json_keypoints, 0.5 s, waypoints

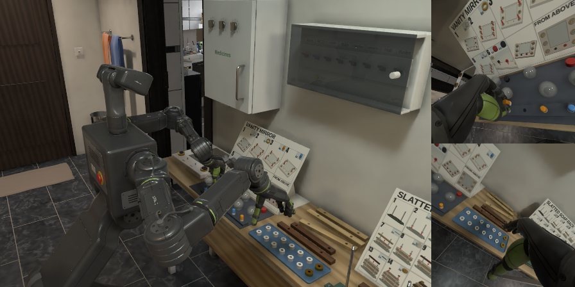R 321 -444 207, -1 1 -100, 100 -1 -1, 96, tips 15 -12 123, 21 106 124, 4 106 125, -13 107 122, -28 104 102. L 423 -13 92, 0 0 -100, -92 -40 0, 2, tips 15 -34 124, 16 -57 125, 6 -44 64, -10 -41 57, -21 -41 52. Base. Camera -329 -1118 831, 51 77 -38, 83 -56 0
{"right": {"points": [322.2, -444.2, 326.6, 262.8, -443.1, 207.3, 378.8, -444.0, 205.9], "thumb": [15.0, -12.0, 123.1], "index": [21.1, 105.7, 124.2], "middle": [4.0, 106.2, 125.3], "ring": [-12.5, 106.7, 121.6], "little": [-28.2, 104.4, 102.2]}, "left": {"points": [423.4, -13.4, 212.1, 412.9, -17.6, 92.1, 432.9, -8.8, 92.0], "thumb": [15.0, -33.9, 124.1], "index": [16.2, -57.3, 125.4], "middle": [6.2, -44.0, 64.3], "ring": [-9.7, -41.2, 57.2], "little": [-21.1, -40.7, 52.3]}, "base": [0.0, 0.0, 0.000]}

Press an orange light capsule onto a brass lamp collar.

{"right": {"points": [321.5, -443.0, 327.0, 263.3, -443.1, 207.1, 379.3, -443.0, 206.9], "thumb": [14.9, -11.9, 123.1]}, "left": {"points": [483.5, 98.1, 217.3, 473.3, 93.8, 97.4, 492.2, 102.2, 97.3], "thumb": [16.0, -41.4, 122.1], "index": [16.9, -51.2, 122.8], "middle": [6.2, -44.8, 63.8], "ring": [-9.7, -42.7, 56.5], "little": [-20.3, -40.4, 52.4]}, "base": [-0.2, 0.1, 0.000]}
